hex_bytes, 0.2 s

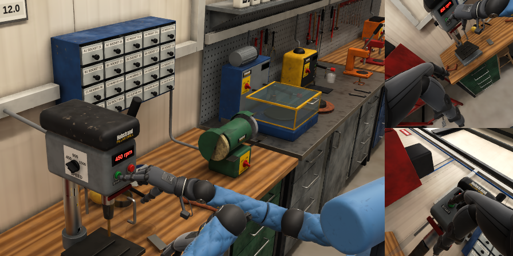R -155 788 1337, -82 49 30, -54 -84 -10, 70, tips 17 -13 122, 29 104 124, 6 44 75, -13 40 67. L 27 797 968, 0 100 0, 83 0 -56, 96, tips 17 13 122, 29 -106 123, 6 -107 125, -18 -107 121. Camera 2115, 1 40 92, 100 -4 0

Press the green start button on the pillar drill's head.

7BC77973C80080080042F8008008008008008008008008008008008007FD7FA802800800800000800800800800800800800800800800800800
